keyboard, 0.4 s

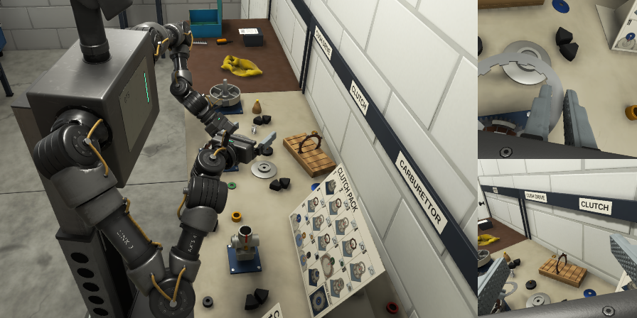R 57 667 889, 55 7 83, 83 -14 -54, 110. L 8 962 1209, 71 63 -31, -23 -21 -95, 14. Base. Camera 1105, 2 65 76, 100 -3 0

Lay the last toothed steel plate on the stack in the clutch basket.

L> a63 f27 w13 i8 e6 l4 x6
